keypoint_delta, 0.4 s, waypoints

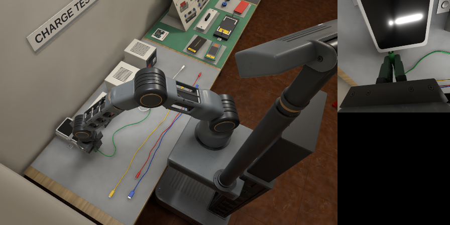R -288 998 425, 0 100 0, 48 1 88, 9. Base. Camera 1050, 3 85 52, 100 -4 0

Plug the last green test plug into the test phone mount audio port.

R491500505503500508494500492 B500500500
